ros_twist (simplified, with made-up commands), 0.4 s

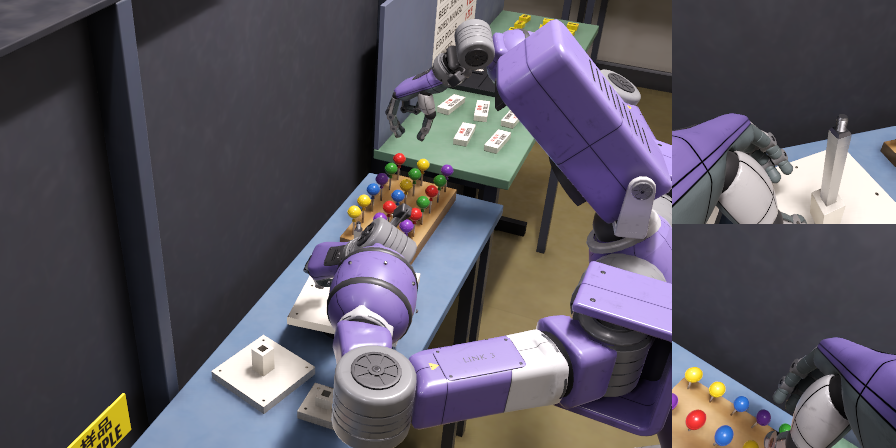R 559 -330 217, 0 0 -100, 100 0 0, 28, tips 15 25 124, 24 68 125, 6 68 125, -10 40 66. L 525 41 120, 4 -49 -87, -100 -8 0, 42, tips 15 -19 124, 23 -75 125, 6 -75 125, -10 -40 66. Camera 50 1063 980, 36 -75 -55, -90 -44 2

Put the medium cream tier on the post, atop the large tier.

right_twist: {linear: {x: 0.000, y: 0.000, z: 0.000}, angular: {x: 0.00, y: 0.00, z: 0.00}}
right_gripper: {position: 0.029}
right_thumb: {thumb_x: 0.000, thumb_y: 0.000, thumb_z: 0.000}
right_index: {index_x: 0.000, index_y: 0.000, index_z: 0.000}
right_middle: {middle_x: 0.000, middle_y: 0.000, middle_z: 0.000}
right_ring: {ring_x: 0.000, ring_y: 0.000, ring_z: 0.000}
left_twist: {linear: {x: 0.093, y: 0.204, z: -0.020}, angular: {x: 0.00, y: 0.00, z: -0.47}}
left_gripper: {position: 0.042}
left_thumb: {thumb_x: 0.000, thumb_y: 0.000, thumb_z: 0.000}
left_index: {index_x: 0.000, index_y: 0.000, index_z: 0.000}
left_middle: {middle_x: 0.000, middle_y: 0.000, middle_z: 0.000}
left_ring: {ring_x: 0.000, ring_y: 0.000, ring_z: 0.000}
